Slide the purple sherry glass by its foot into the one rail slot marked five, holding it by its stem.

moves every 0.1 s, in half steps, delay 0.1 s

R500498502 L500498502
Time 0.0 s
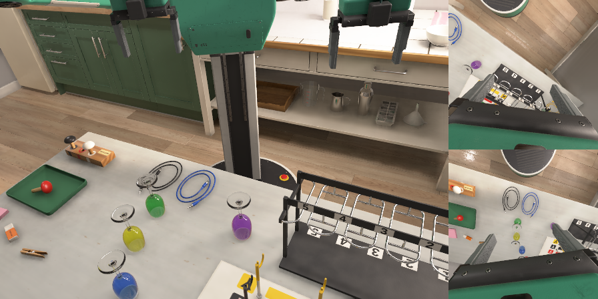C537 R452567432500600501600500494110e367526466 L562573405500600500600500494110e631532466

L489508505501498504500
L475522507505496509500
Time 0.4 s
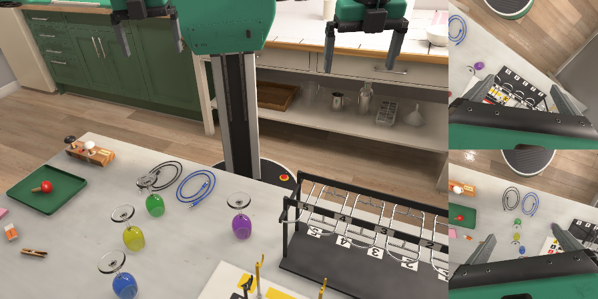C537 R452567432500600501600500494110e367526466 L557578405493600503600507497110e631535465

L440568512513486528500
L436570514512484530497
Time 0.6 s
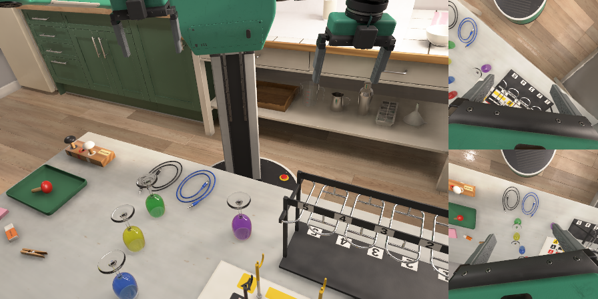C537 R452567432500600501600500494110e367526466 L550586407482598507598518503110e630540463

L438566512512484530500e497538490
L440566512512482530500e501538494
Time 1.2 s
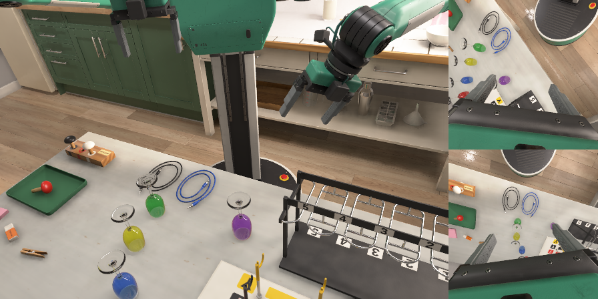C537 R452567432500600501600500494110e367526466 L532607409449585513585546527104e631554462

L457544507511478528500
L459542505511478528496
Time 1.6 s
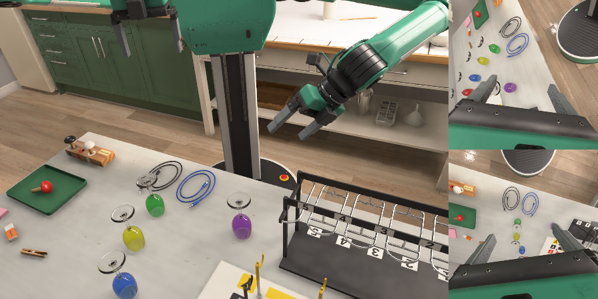C537 R452567432500600501600500494110e367526466 L523617410431572511568558544100e631563463

L469532502513476526500e499538506
L472530500513476526497e501538508
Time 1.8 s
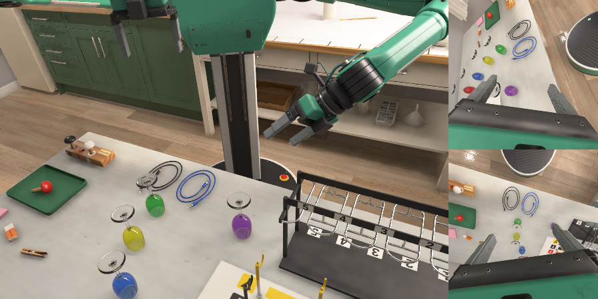C537 R452567432500600501600500494110e367526466 L519621410424564508558562553100e631567464

L474526501513476524500e501542510
L474524499513476524500e500546512
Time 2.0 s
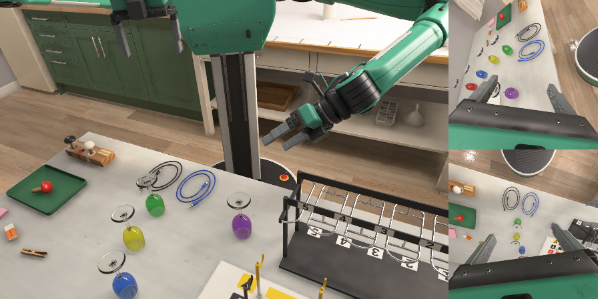C537 R452567432500600501600500494110e367526466 L516624410417556504547564561097e632572465

L476520499511476524500
L480518497513476524496
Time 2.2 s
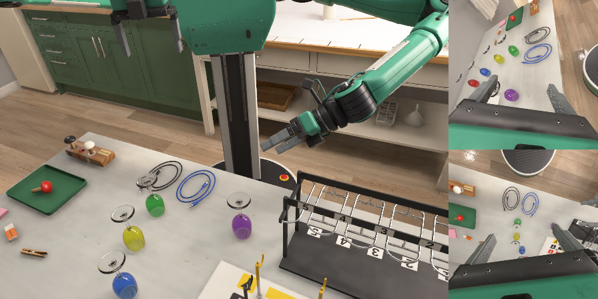C537 R452567432500600501600500494110e367526466 L514627409413548499535565568097e632576467

L482516498513476524500
L482516496513474522500
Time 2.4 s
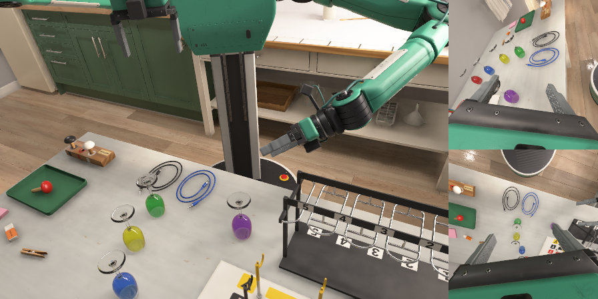C537 R452567432500600501600500494110e367526466 L512628409409541493523563574093e632581469

L484512496513474522500
L488510496513474522497
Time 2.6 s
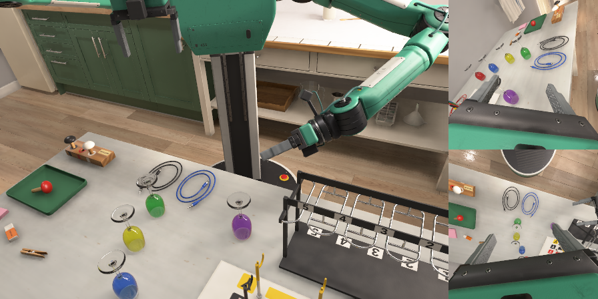C537 R452567432500600501600500494110e367526466 L510630408407534486510561579093e632586471

L491510495515474522500
L491508493515474522500
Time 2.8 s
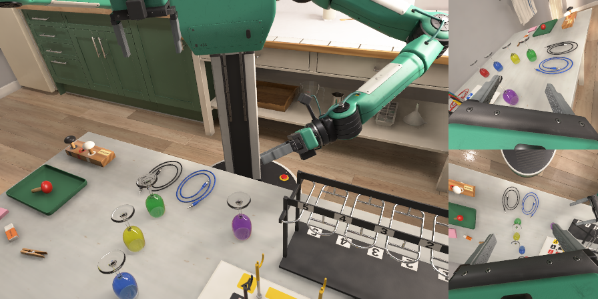C537 R452567432500600501600500494110e367526466 L509631407406527478497556583090e632592474

L493506493513474522500
L495504493513474522497
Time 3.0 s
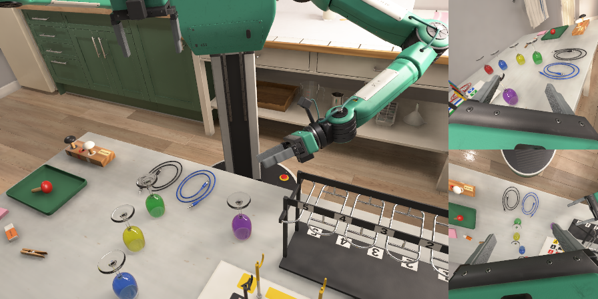C537 R452567432500600501600500494110e367526466 L508632406407520470484551585090e631598478

L497502492513474522500
L497500492514474520500
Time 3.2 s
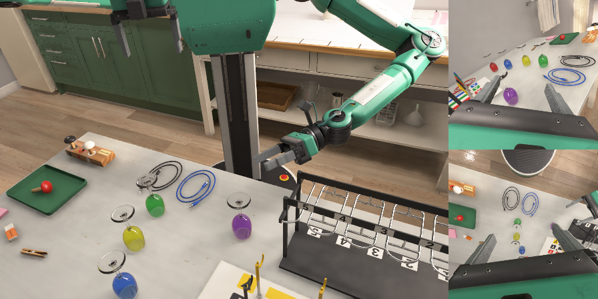C537 R452567432500600501600500494110e367526466 L508633405409515462472544585087e630605482

L497498492516474520500
L499498492515474522496
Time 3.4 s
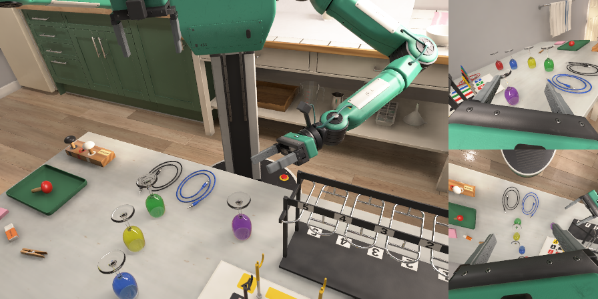C537 R452567432500600501600500494110e367526466 L508633404412510454461537584087e628610486

L501498490515474522500
L503498490514474520500
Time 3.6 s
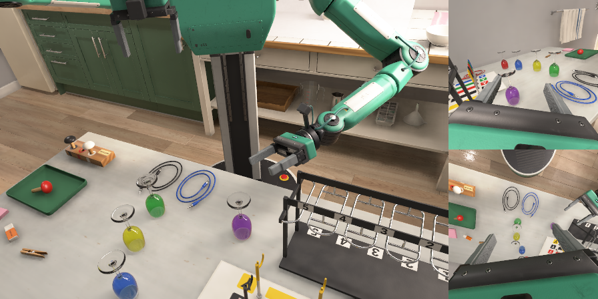C537 R452567432500600501600500494110e367526465 L508633403416506446450528582083e625617491

L505496491514474520500
L505494491516472520500
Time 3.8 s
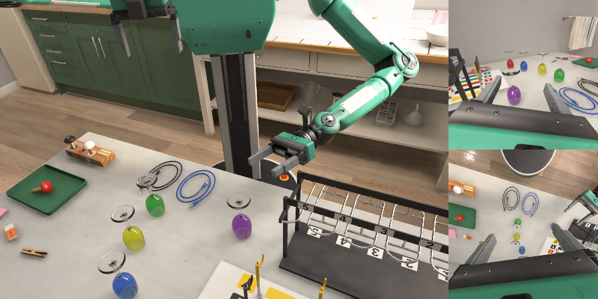C537 R452567432500600501600500494110e367526465 L509633401421503439440519578083e622624497

L507494491514474520500
L507494493512478518497
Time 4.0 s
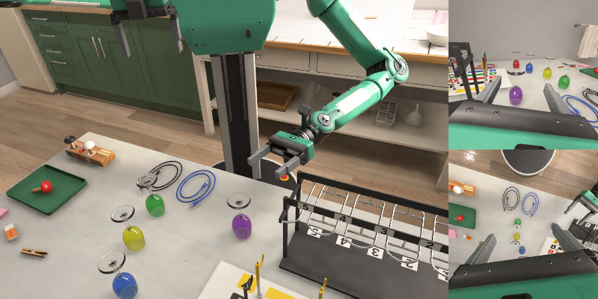C537 R452567432500600501600500494110e367526465 L509632400428501431432510572083e617630502

L505496495510482513500
L502496496507488509500
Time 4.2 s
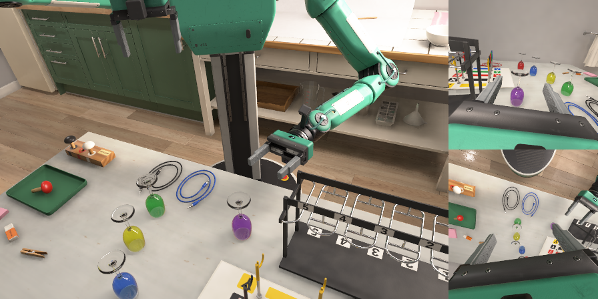C537 R452567432500600501600500494110e367526465 L510632399432501426426503568080e614633505

L502496498503492506500
hold
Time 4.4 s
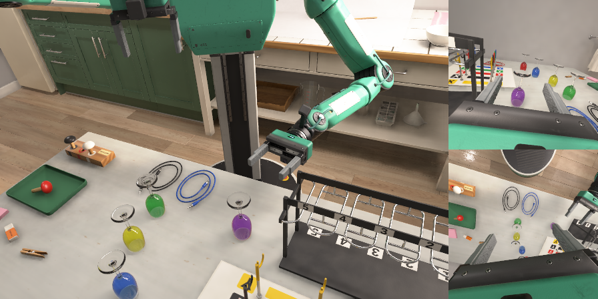C537 R452567432500600501600500494110e367526465 L510632399435500424424500565080e612635507

hold
hold
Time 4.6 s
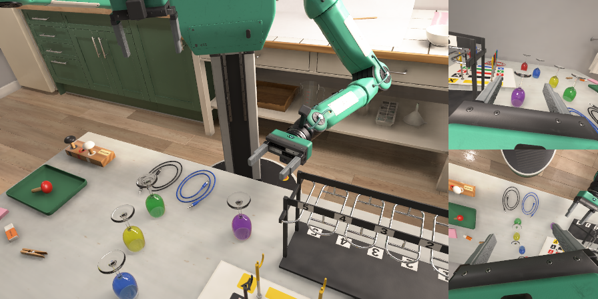C537 R452567432500600501600500494110e367526465 L510632399435500424424500565080e612636507

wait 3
L499496504
hold
hold
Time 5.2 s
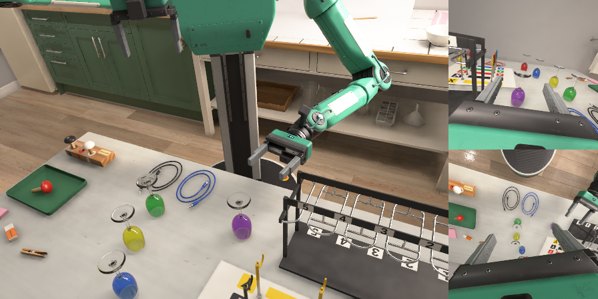C537 R452567432500600501600500494110e367526465 L510631399435500424424500565080e612636507

L500500502500500500494
L493510493
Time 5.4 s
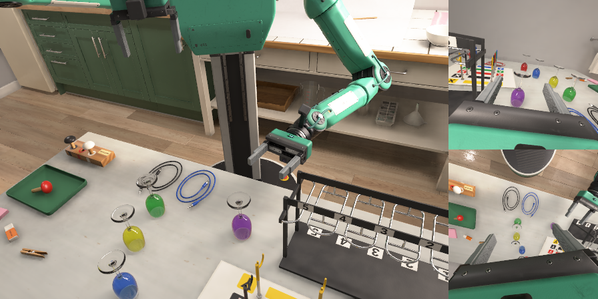C537 R452567432500600501600500494110e367526465 L510631399435500424424500565078e612636507

L484522484500500500487
L473532472
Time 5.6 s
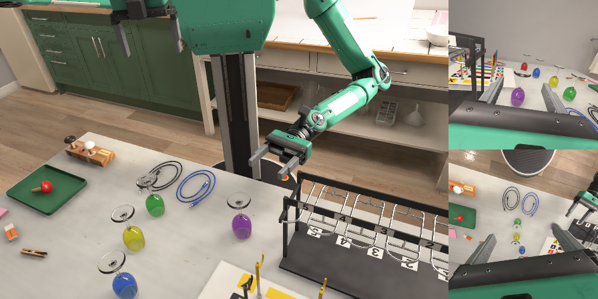C537 R452567433500600501600500494110e367526465 L509633398435500424424500565064e609637506

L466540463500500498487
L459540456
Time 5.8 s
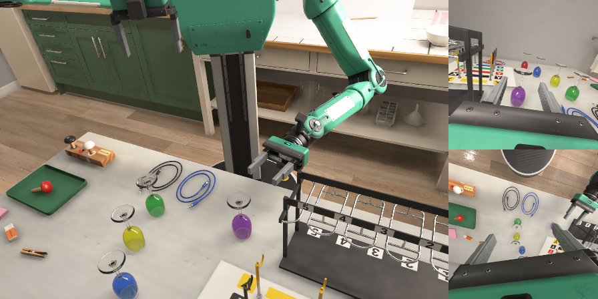C537 R452567432500600501600500494110e367526465 L506637394435500424424500565051e604639503

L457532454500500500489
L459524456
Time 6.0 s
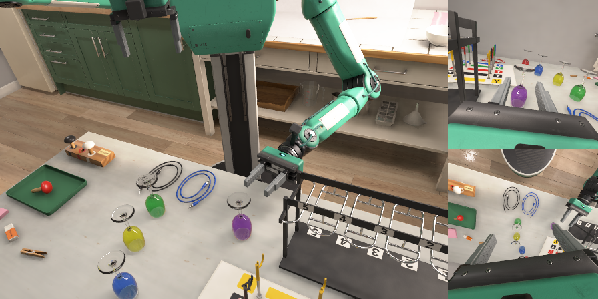C537 R452567432500600501600500494110e367526465 L501642389435500424424500565038e597642499

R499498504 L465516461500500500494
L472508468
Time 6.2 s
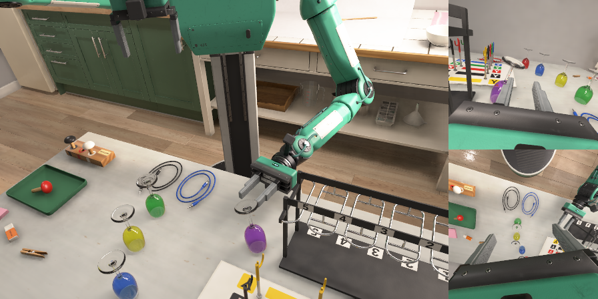C537 R452567432500600501600500494110e367526466 L497644384435500424424500565031e592643496

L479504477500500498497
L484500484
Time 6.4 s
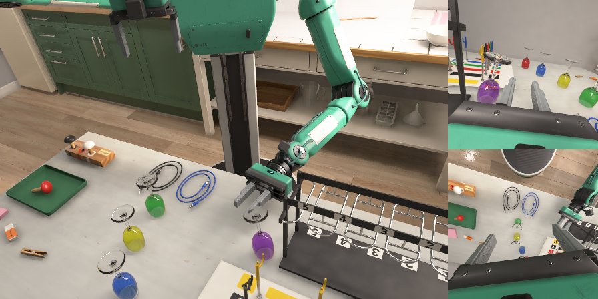C537 R452567432500600501600500494110e367526466 L494645380435500424424500565028e589643493

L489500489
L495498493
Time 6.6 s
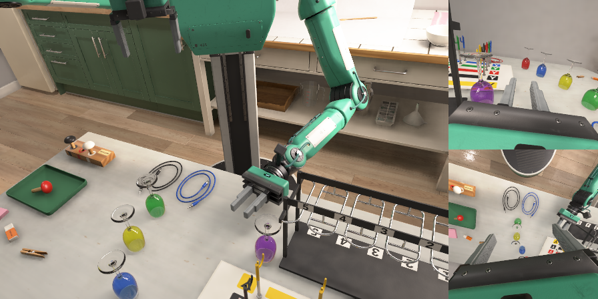C537 R452567433500600501600500494110e367526466 L492645379435501424424501565028e588642491

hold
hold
